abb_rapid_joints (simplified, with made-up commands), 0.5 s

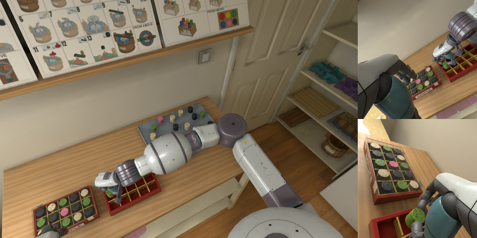R joints 132 7 -97 97 66 -57 55, 682 309 77, 3 2 -100, 71 70 4, 15, tips 24 33 133, 26 82 136, 8 55 81. L joints 98 115 -27 133 108 -76 30, 425 451 330, 0 -1 -100, -100 -1 0, 119, tips 21 14 152, 30 -130 154, 6 -130 154. Torso joints 323. Base. Camera 199 222 1024, 58 -32 -75, -47 -88 1
T_ROB_R: MoveAbsJ [132.4,6.7,-97.0,96.6,65.9,-57.3,55.3], v10, fine, tool0;
T_ROB_R: g_MoveTo 15.0;
T_ROB_R: Set_thumb [24.3,32.9,133.1];
T_ROB_R: Set_index [26.1,82.1,135.5];
T_ROB_R: Set_middle [8.4,54.6,81.5];
T_ROB_L: MoveAbsJ [97.9,114.8,-27.4,132.5,107.9,-76.4,29.8], v10, fine, tool0;
T_ROB_L: g_MoveTo 119.0;
T_ROB_L: Set_thumb [21.5,13.7,151.9];
T_ROB_L: Set_index [29.9,-129.6,153.6];
T_ROB_L: Set_middle [5.8,-130.1,154.5];
Set_torso [323.3];
Set_base [0.0,0.0,0.0];

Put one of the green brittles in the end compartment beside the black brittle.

T_ROB_R: MoveAbsJ [131.9,6.3,-97.3,96.6,64.7,-57.0,56.1], v20, fine, tool0;
T_ROB_R: g_MoveTo 11.0;
T_ROB_R: Set_thumb [24.1,34.0,132.5];
T_ROB_R: Set_index [26.7,77.9,134.2];
T_ROB_R: Set_middle [8.4,54.7,81.5];
T_ROB_L: MoveAbsJ [98.0,114.8,-27.5,132.5,107.9,-76.3,29.7], v10, fine, tool0;
Set_base [0.1,0.1,0.0];
